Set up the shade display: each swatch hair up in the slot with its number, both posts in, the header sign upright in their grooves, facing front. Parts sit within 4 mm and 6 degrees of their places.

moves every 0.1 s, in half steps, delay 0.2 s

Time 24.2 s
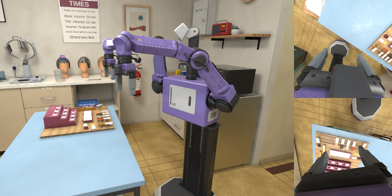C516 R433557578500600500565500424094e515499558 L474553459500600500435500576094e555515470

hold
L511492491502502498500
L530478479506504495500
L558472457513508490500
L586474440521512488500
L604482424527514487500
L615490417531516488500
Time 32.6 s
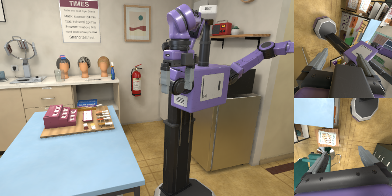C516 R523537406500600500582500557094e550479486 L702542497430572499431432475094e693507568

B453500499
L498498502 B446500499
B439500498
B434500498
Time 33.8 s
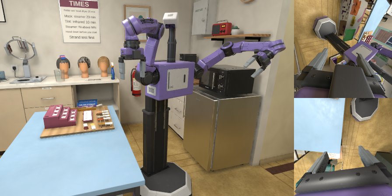C516 R478537470500600500583500556094e506479549 L658541559430572500430432476094e651507629

B438500499
B444500498
B451500499
B458500499
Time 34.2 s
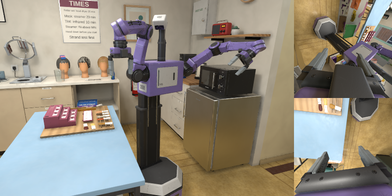C516 R463536491500600500583500556094e492479570 L644541580431572500430433476094e637507650

B467500499
B476500499
B485500500
B494500499
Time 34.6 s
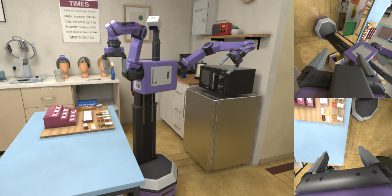C516 R454536504500600500583500556094e484479582 L636541592431572500430433477094e629507661

R504502496 B499500494
B501500485
B500500474
R496500502 L496498500 B500500463
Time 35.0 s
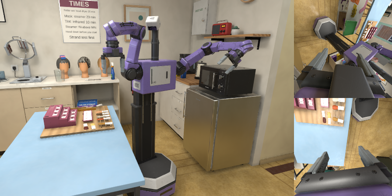C516 R452537505500600500584500554094e482479583 L635542590430572501430432478094e628507660

R494500503 B500500454
L496498498 B500500445
B500500437
R498500500 L500500496 B500500430
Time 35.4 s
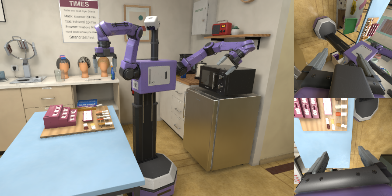C516 R436536513500600500590500544094e475479587 L627541575431572510428432486094e630507646

L498500498 B500500424
B500500419
R496500502 B500500415
L498500500 B500500413
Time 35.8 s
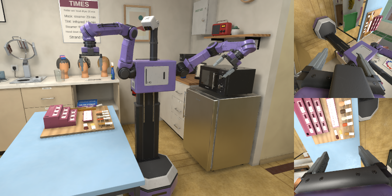C516 R411536530500600500597500524094e465479595 L611541552435572524426432501094e628507620

B500500412
B500500412
B500500413
B500500415
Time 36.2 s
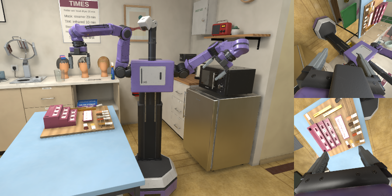C516 R387537557500600500600500500094e455479606 L586541529442572539429432519094e619507592

B500500419
B500500425
B500500432
B500500439
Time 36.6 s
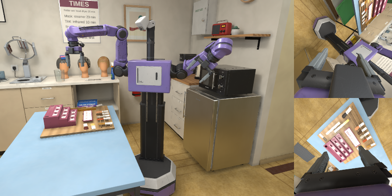C516 R371537586500600500598500478094e448479619 L559541514453572551435433535094e605507568

B500500447
R502500498 L502500500 B500500456
B500500465
L504500500 B500500475
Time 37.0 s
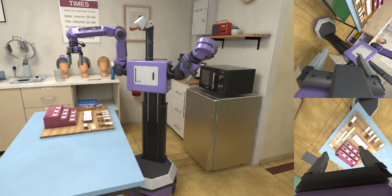C516 R364537608500600500593500463094e446479628 L539541508461572557441433544094e593507554

B500500486
R502498496 L506500501
hold
hold
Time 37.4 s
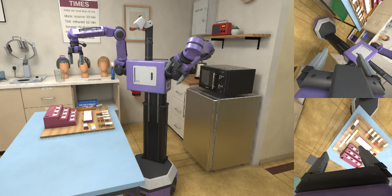C516 R363537614500600500591500459094e445479631 L533541507464572559443433547094e589507550

R500500500 L500500500
hold
hold
R504480496506490497460e500504486 L500500500
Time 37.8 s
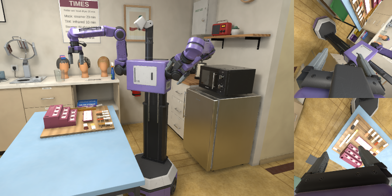C516 R363536614500600500591500459094e445479631 L534541507464572559443432547094e589507550

R507460491514478496460e497508474
R512450483523458493460e492510469
R514452478533442488467e487510471
R517460474538430484500e481508474
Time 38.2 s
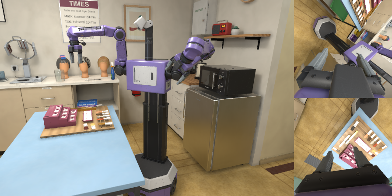C516 R364532613501600505594501467054e445480628 L534541507464572559443433547094e589507550

R517466472540424481500e481508476
R517472470540420479500e483510476
R518476466538420478500e485510476
R520480464538420476500
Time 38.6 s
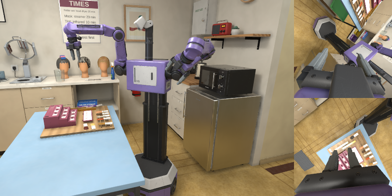C516 R366527609503597526600496503032e443481625 L534542507464572559443432547094e589507550

R520484460535420474500
R519488458535420472500
R517490458533420470500
R519494456533420468500
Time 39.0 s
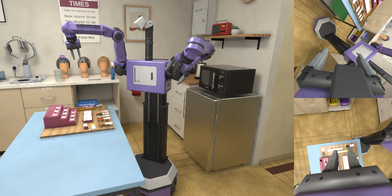C516 R369524603500590545589479541032e441483621 L534542507464572559443432547094e589507550

R519498454530420466500
R518502450528420465500
R520506447528420463500
R520510445526420463500
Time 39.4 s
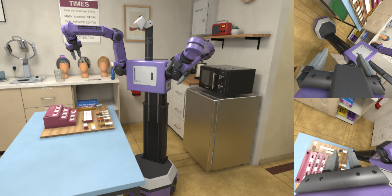C516 R372523596493581558560457568032e440484619 L534542507464572559443432547094e589507550

R520512443524422461500
R520516441522422459500
R521520439522422459500
R521526435519422458500
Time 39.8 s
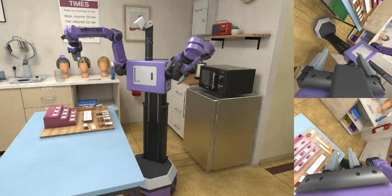C516 R375525588483576563519439577032e438484618 L534542507464572559443432547094e589507550

R523532433519422458500
R524538431517422456500
R526542429515422454500
R528548426513422452500
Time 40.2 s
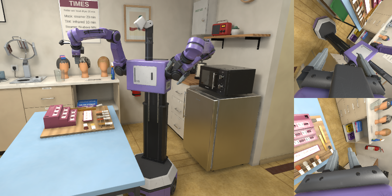C516 R379529578474573563474432569032e434485617 L534542507464572559443432547094e589507550

R529556422511422452500e456518487
R531564418509422451500
R533572414507424451500
R536584409504424449500
